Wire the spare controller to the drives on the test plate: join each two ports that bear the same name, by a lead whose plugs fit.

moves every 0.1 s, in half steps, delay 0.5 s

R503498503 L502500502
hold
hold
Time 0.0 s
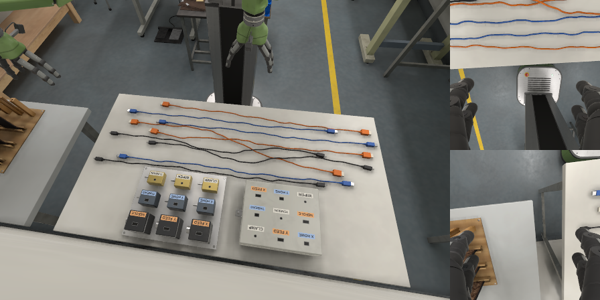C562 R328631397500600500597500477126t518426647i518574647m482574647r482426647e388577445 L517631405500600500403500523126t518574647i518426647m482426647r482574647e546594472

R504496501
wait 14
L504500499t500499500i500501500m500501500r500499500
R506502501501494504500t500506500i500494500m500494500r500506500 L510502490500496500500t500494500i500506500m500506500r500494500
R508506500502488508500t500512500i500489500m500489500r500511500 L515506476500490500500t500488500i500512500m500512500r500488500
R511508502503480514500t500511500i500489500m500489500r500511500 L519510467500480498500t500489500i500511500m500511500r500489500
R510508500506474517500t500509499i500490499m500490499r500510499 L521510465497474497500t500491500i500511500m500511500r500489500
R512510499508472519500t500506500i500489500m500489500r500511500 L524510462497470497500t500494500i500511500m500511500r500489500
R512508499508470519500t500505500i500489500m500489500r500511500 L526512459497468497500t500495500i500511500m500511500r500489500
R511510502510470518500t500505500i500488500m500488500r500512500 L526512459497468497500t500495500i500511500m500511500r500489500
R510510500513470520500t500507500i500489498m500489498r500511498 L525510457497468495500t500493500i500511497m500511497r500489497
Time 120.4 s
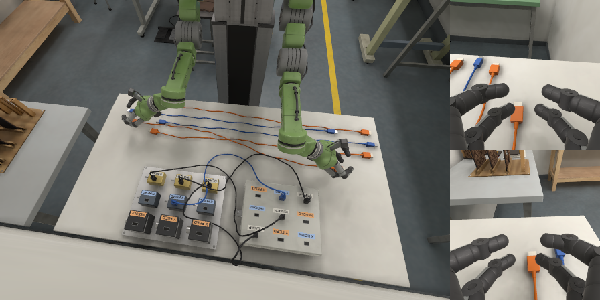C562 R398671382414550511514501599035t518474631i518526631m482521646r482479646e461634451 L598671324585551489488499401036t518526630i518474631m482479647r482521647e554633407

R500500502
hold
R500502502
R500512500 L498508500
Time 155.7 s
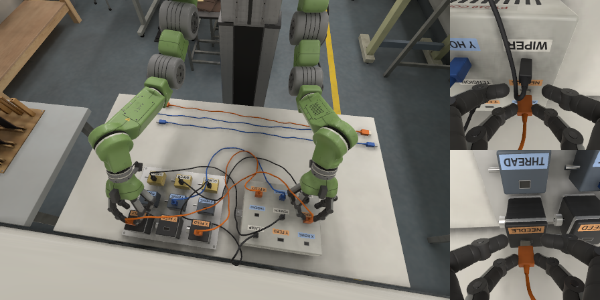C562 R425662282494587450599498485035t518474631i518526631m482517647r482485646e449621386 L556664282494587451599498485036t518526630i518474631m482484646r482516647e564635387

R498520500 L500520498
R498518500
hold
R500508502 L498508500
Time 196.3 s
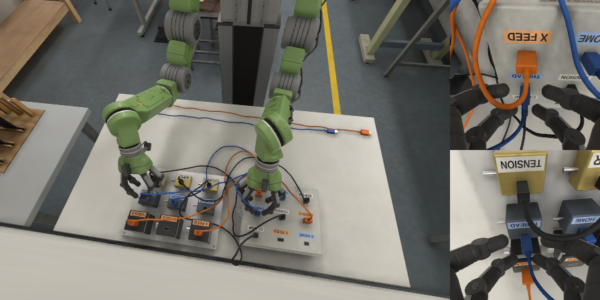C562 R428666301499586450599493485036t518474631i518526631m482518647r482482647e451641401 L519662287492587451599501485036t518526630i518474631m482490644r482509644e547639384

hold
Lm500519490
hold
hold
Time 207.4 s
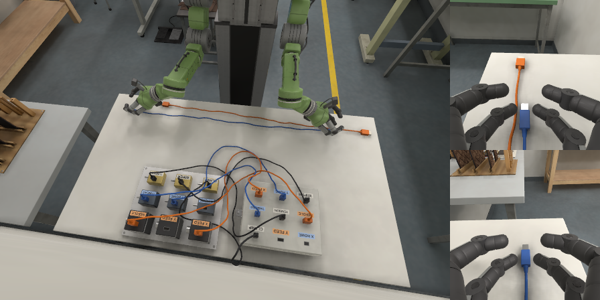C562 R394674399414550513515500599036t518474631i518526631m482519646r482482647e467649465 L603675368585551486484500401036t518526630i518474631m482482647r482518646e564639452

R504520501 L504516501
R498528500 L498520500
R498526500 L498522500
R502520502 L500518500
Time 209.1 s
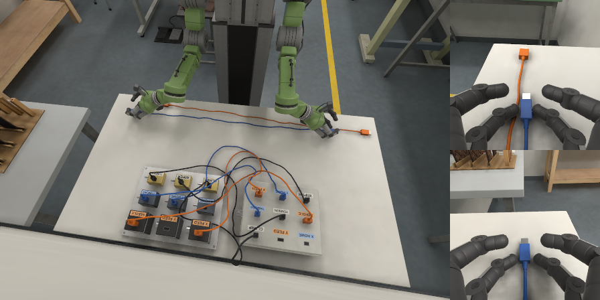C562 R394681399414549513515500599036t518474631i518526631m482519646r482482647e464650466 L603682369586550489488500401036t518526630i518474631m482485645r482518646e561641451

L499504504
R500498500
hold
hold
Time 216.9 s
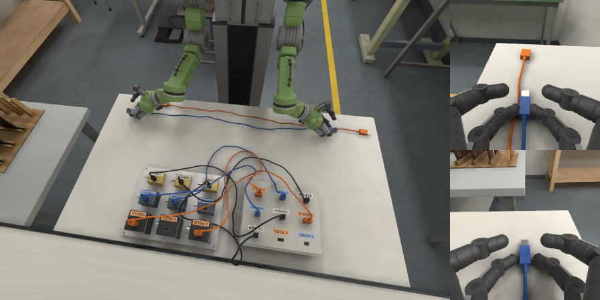C562 R393682399414550511513500599036t518474631i518526631m482518647r482482647e464650467 L602682370586550491489501401036t518526630i518474631m482487646r482513647e561641451

hold
hold
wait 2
R502488498 L498492500
R503474497 L496480499
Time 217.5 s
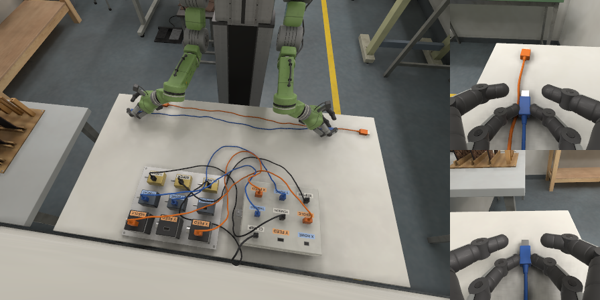C562 R393682399414550511513500599036t518474631i518526631m482513646r482487646e465650467 L602682370586550491489501401036t518526630i518474631m482487646r482513647e561641451

R507464496 L493466497
R507462496 L491458498
R505472497 L494472499
hold
L500498502
hold
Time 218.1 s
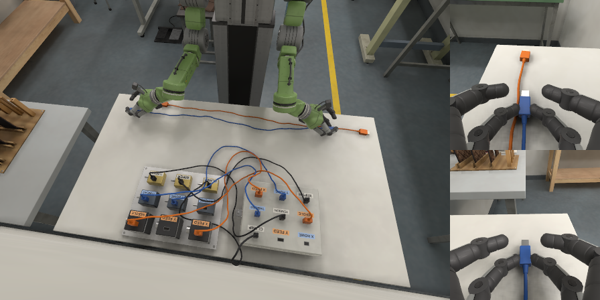C562 R394677399414550512513500599036t518474631i518526631m482513646r482487646e464650467 L601678369586550491489501401036t518526630i518474631m482487646r482513647e561640451

R500496500 L500496500
R503480493498502498500 L496480493498498502500
R507462484495504497500 L493462485495494505500
R511444469490508492500 L490448474491490512500
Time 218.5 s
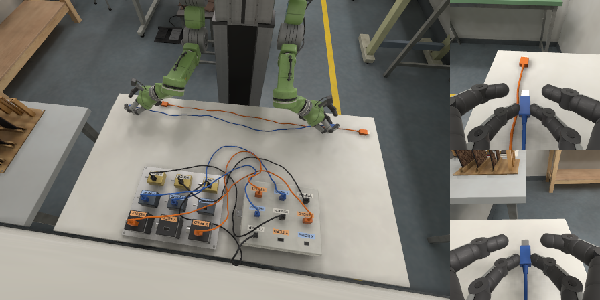C562 R395674398414550511513500599036t518474631i518526631m482513646r482487646e464649466 L601674369586550491489501401036t518526630i518474631m482487646r482513647e561639450

R516434455483514488500 L487440462488484517500
R524434443478520483500 L484440448485480522500
R530438436475522481500 L482444440483480524500
R533444429475524481500 L481448437481480525500
R537448428475522481500 L481450437481478525500
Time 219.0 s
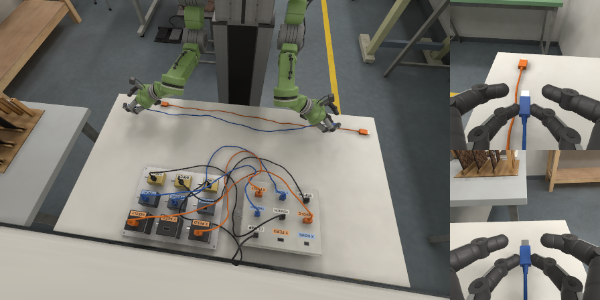C562 R396668396415552512515502599036t518474631i518526631m482513646r482487646e463648461 L599669367585552492492498400036t518526630i518474631m482487646r482513647e560638446

R539452428475522481500 L481454435481478525500
R541456427473522480500 L481458435481478525500
R543460427473522480500 L481462433481480525500
R547464426473522481500 L478464431481480527500
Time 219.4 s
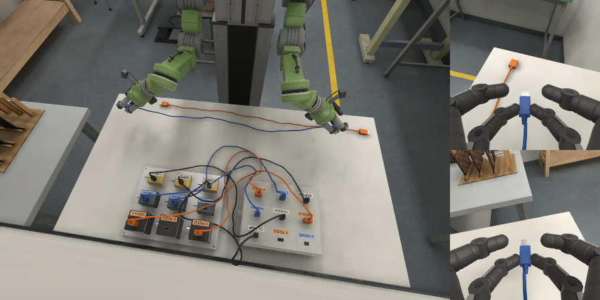C562 R402655383424564514531516594036t518474631i518526631m482513646r482487646e460642442 L596657355576565496507486401036t518526630i518474631m482487646r482513647e558633430

R549466425475522481500 L476466430480480527500
R551468427473522480500 L476468430479478525500
R553470428473522480500 L476470430481478525500
R556470430473522480500 L474470430481480525500
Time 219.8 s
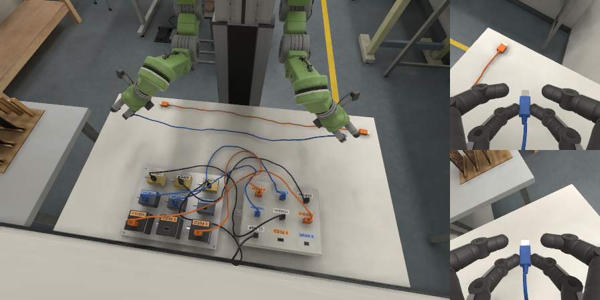C562 R411645366437576513549527583036t518474631i518526631m482513646r482487646e458630426 L591648341563577498527476407036t518526630i518474631m482487646r482513647e557625412

R558472431473522480500 L472470431479480525500
R561474433473522481500 L472472432479480525500
R564476432473522481500 L468472431479480525500
R567478433473520480500 L466474432479480525500
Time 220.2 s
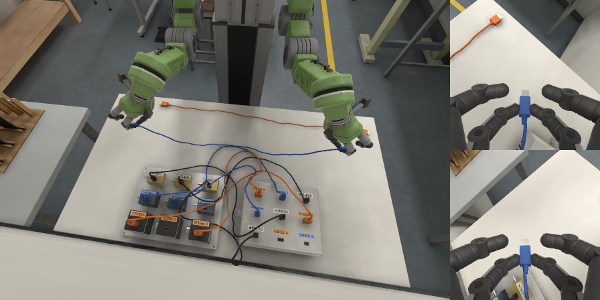C562 R422639350450586507566533568036t518474631i518526631m482513646r482487646e459615414 L586642325548588496547470417036t518526630i518474631m482487646r482513647e558617396

R569480435473520480500e514484464 L466474432479478525500
R570482439473522480500 L464476434479478525500
R574484438471522480500 L460476433479478525500
R574486438471522482500 L458478434479480525500
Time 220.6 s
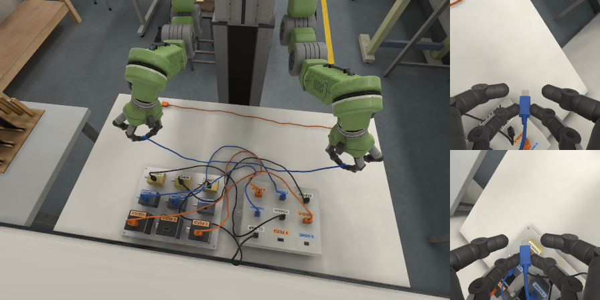C562 R435633334463593498581534549036t518474631i518526631m482513646r482487646e460608404 L579636309533594490564470430036t518526630i518474631m482487646r482513647e559612382

R576492436473522480500 L456484432479480525500
R576498436473522480500 L456490432479478525500
R572514436473522480500 L456504432479478525500
R569534441471522480500e521524495 L457524438477480526500
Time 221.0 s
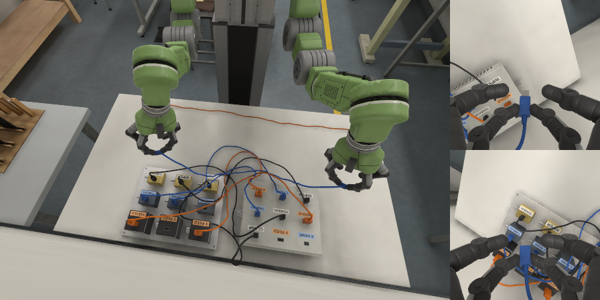C562 R448629321474596487590529531036t518474631i518526631m482513646r482487646e463606398 L572631295519596482578474444036t518526630i518474631m482487646r482513647e560610373

R553564455471522480500 L465552453477480526500
R538588471471522480500 L475574471477478526500
R522606487478516485500 L485596487481480523500
R511608493483512489500 L490602494486486520500
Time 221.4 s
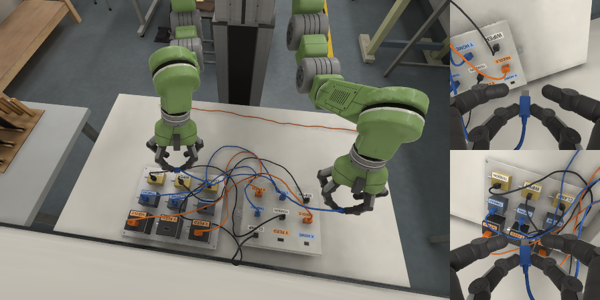C562 R467627305484594470598519508036t518474631i518526631m482513646r482487646e470612387 L562627277504595469591484463036t518526630i518474631m482487646r482513647e559607363

R504598499488506494500 L494594499490492510500
R500582502 L496578501
R497562503498500498500 L497560505
R497544505 L497542505
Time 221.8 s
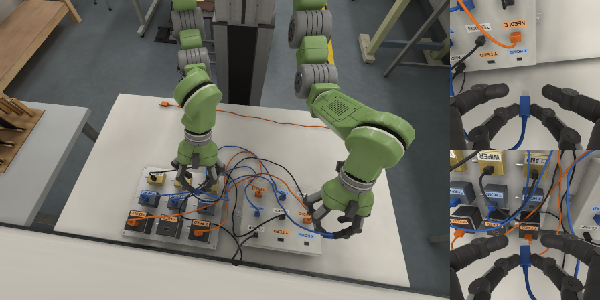C562 R477639296490590457599507491036t518474631i518526631m482513646r482487646e472619390 L556637268494590457597495477036t518526630i518474631m482487646r482513647e559614364

R499524504 L499522504
R499512504 L499510504
R498506502
L498500502
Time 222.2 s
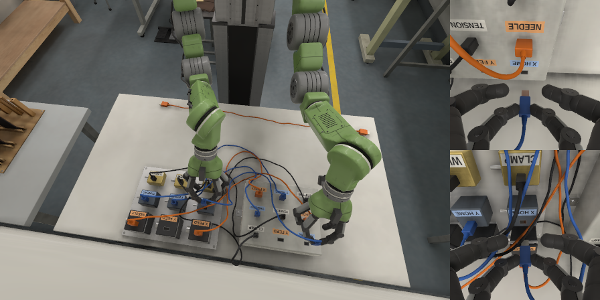C562 R479661294492587451599501485036t518474631i518526631m482513646r482487646e471633397 L555657266490586451599502484036t518526630i518474631m482487646r482513647e560627371

hold
hold
hold
hold
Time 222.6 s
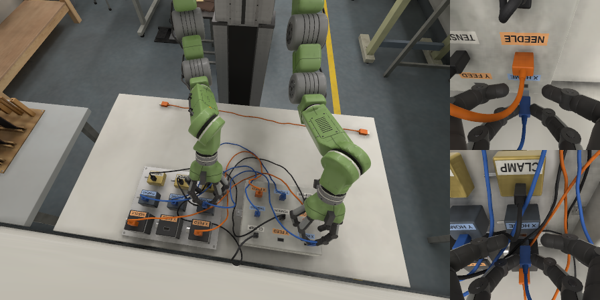C562 R479665294492587451599501485036t518474631i518526631m482513646r482487646e471634398 L555662266490586450599502484036t518526630i518474631m482487646r482513647e560628372

R497498505 L499496504
R497496507 L499496506
hold
hold
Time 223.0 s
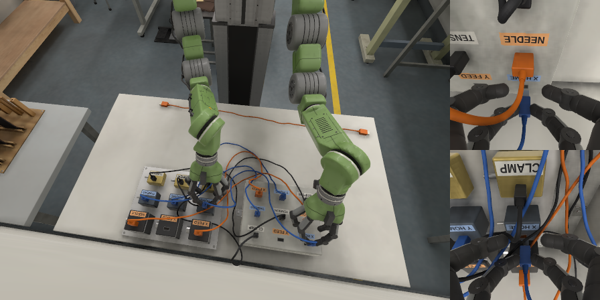C562 R479666294492587451599501485036t518474631i518526631m482513646r482487646e471634398 L555662266490586450599502484036t518526630i518474631m482487646r482513647e560628372

hold
R488498511 L497500503
R482500519 L495504503
R485502516 L495502503
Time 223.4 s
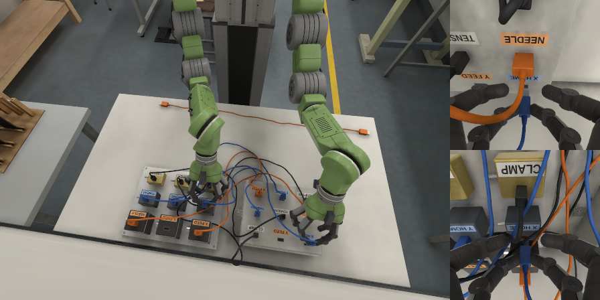C562 R479666295492587451599501485036t518474631i518526631m482513646r482487646e471635399 L555662267490586450599502484036t518526630i518474631m482487646r482513647e560628373

R494506508
R498508502 L498498502
R500508500
R506502490
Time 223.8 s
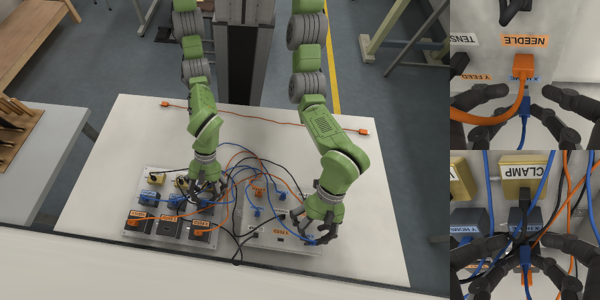C562 R477666296492587450599501485036t518474631i518526631m482513646r482487646e470636400 L554663267490586450599502484036t518526630i518474631m482487646r482513647e560628373

R512498483
R509498488 L498498502
L498502502
L498504502
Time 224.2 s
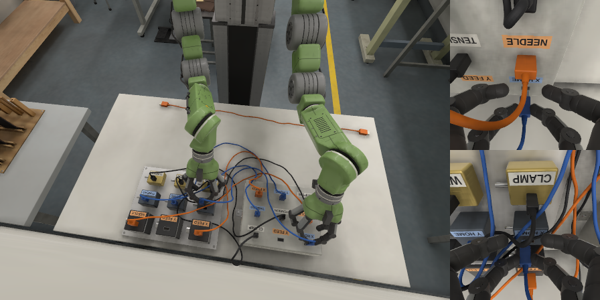C562 R476668297492587451599501485036t518474631i518526631m482513646r482487646e470637401 L554663267490586450599502484036t518526630i518474631m482487646r482513647e560628373

R498500502 L499504504
R498504502 L498504502
R498510502 L498506502
R498514502 L498508502
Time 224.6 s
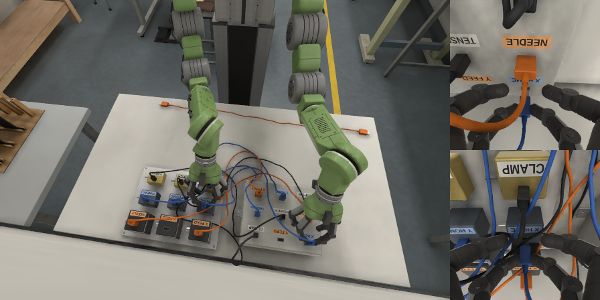C562 R478668294492587451599501485036t518474631i518526631m482513646r482487646e471635399 L554664266490586450599502484036t518526630i518474631m482487646r482513647e560628373

R498514502 L498514502
R498518502 L498518500
R498522500 L498520500
R498520498 L498520500
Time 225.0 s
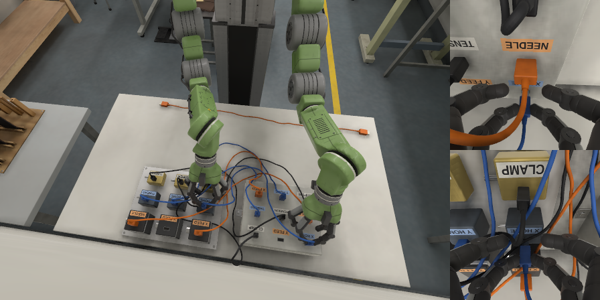C562 R478668294492587451599501485036t518474631i518526631m482513646r482487646e471635399 L554665267490586450599502484036t518526630i518474631m482487646r482513647e560629373

L500514500
R498506502 L498506502
R498500502 L498500502
R498500502 L498498502
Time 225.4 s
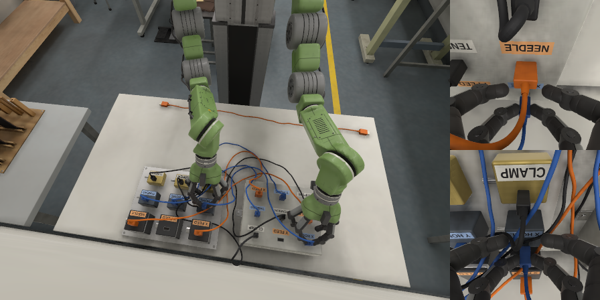C562 R478670294492586450599501485035t518474630i518526631m482513646r482487646e471636399 L554666267490586450599502484036t518526630i518474631m482487646r482513646e560629373

R498500502
L498498502502500500500
hold
L498500502
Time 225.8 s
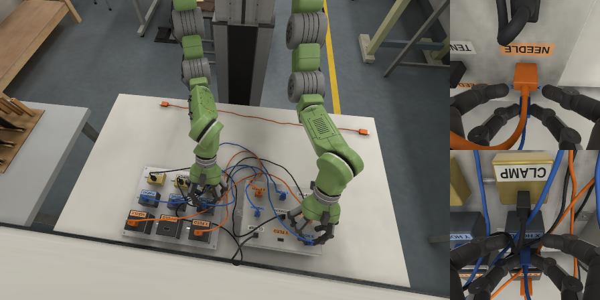C562 R478670294492586450599501485036t518474630i518526631m482513646r482487646e471636399 L554666267490586450599502484036t518526630i518474631m482487646r482513646e560629373

Lm500502498r500497498
Lm500490500r500510500
Lm500486499r500514499
Lm500485499r500516499
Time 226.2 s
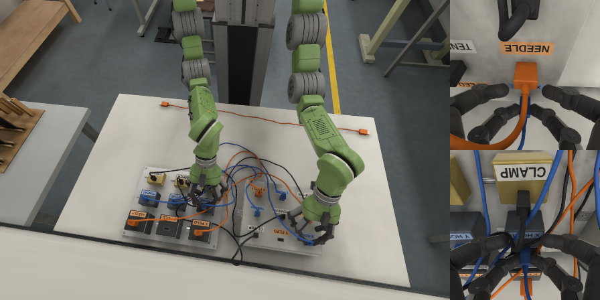C562 R478670294492586450599501485035t518474630i518526631m482513646r482487646e471636399 L554666267490586451599502484036t518526630i518474631m482487646r482513646e560629373

Lm500498501r500502501
Lm500505501r500494501
Lm500508501r500491501
hold
Lm500503500r500497500
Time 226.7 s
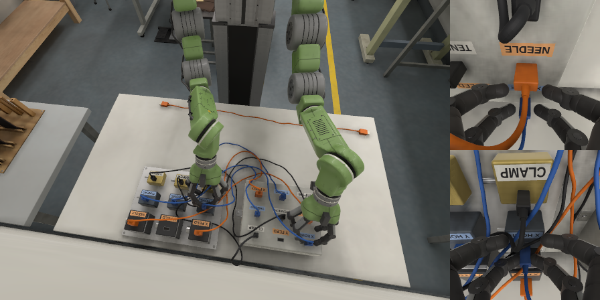C562 R478670294492586450599501485035t518474630i518526631m482513646r482487646e471636399 L554667267490587451599502484036t518526630i518474631m482475645r482525646e559629373

hold
Lr500499500
hold
hold
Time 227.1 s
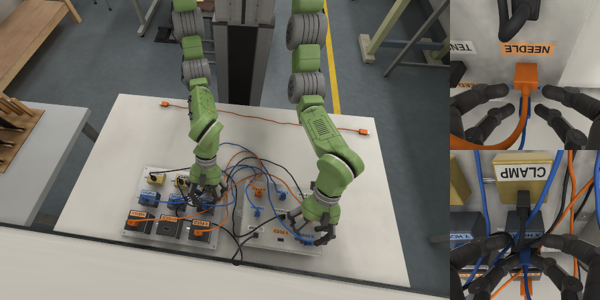C562 R478670294492586450599501485035t518474630i518526631m482513646r482487646e471636399 L554666267490587451599502484036t518526630i518474631m482480646r482520647e559629373

Rm500508500r500492500
Rm500513499r500487499
Rm500515499r500485499
R498498502m500508500r500491500
Rm500497501r500501501
Rm500493502r500505502
Rm500493501r500505502
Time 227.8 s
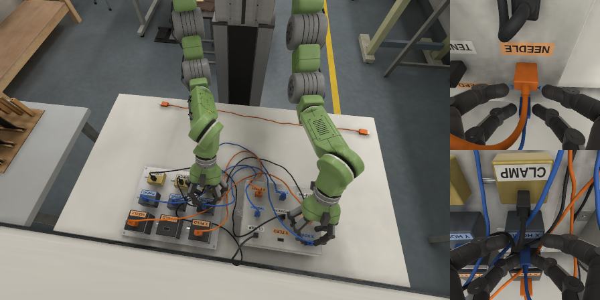C562 R478670294492587450599501485035t518474630i518526631m482515645r482485645e471636399 L554666267490587451599502484036t518526631i518474631m482482646r482518647e559629373

Rr500504501
hold
hold
hold
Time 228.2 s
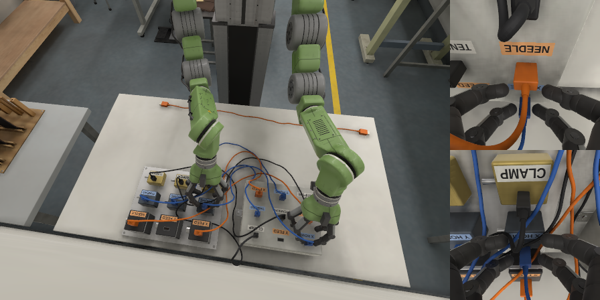C562 R478670294492587451599501485036t518474631i518526631m482524645r482477645e471636399 L554666267490587451599502484036t518526631i518474631m482482646r482518647e559629373

hold
R498492500 L498490502
R498486498 L498482500500500498500
R498480498 L498478500
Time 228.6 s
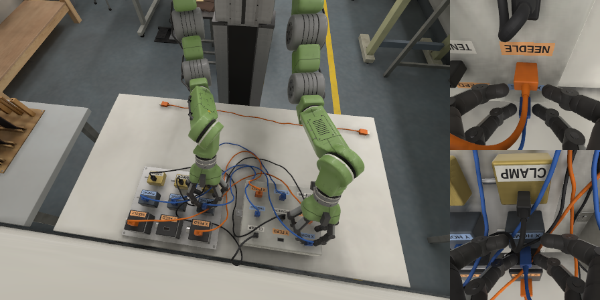C562 R478670294492587451599501485035t518475631i518526631m482518646r482482646e471636399 L554666267490587451599502484036t518526630i518474631m482482646r482518647e559629373

R498480500 L500480500500498498500
R500484500 L500484500500498498500
R500490502 L498488502
R500494502
